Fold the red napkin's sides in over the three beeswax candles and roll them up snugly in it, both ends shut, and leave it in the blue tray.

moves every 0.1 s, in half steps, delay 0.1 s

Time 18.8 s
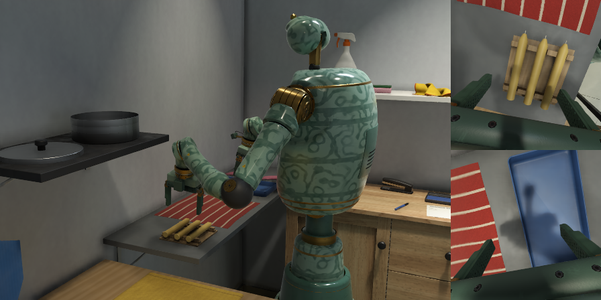C512 R515639766477597511544500590110e597599780 L463640645496598517591511459110e508604579

B512497500
B509498500
B506498500
hold
hold
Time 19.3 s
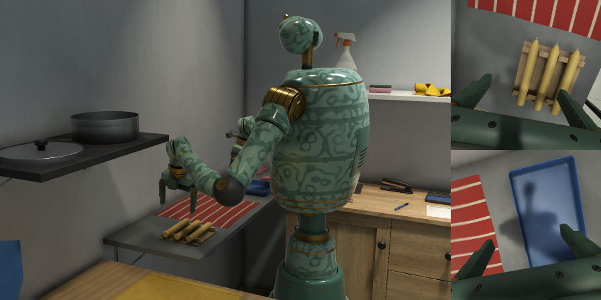C512 R510639770477597511544500590110e592599785 L458640649496598517591511459110e503604583

hold
hold
hold
hold
hold
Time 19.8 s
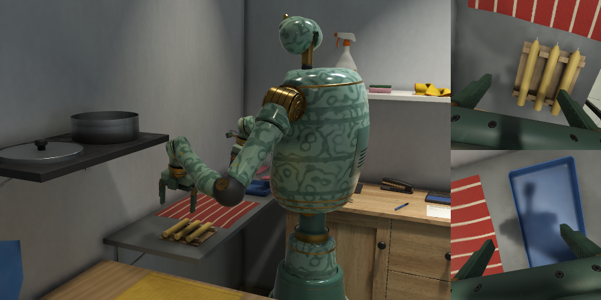C512 R510639770477597511544500590110e592599784 L459640649496598517591511459110e504604583

E505505
E522526
E547555
E566577
E569581
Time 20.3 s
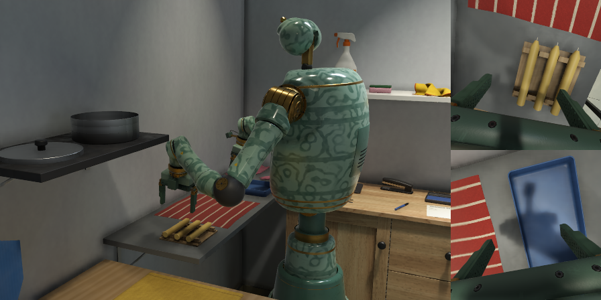C512 R510639770477597511544500590110e592599784 L459640649496598517591511459110e504604583

E553562
hold
hold
hold
hold
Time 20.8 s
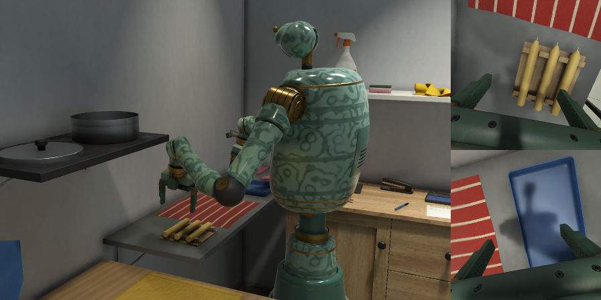C512 R510639770477597511544500590110e592599784 L459640649496598517591511459110e504604583

hold
hold
L500500500500500500486
L502506499497500499500
L502514499492500497467
L501522497487500497500
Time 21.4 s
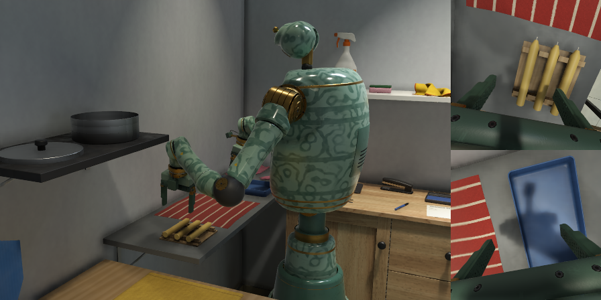C512 R510639770477597511544500590110e592599784 L459641649496599515591510459082e503604584

L501530497483500497473
L502540499482502495500
L502546499485502496497
L501552502492500497500
L501550502497500499500e519522520
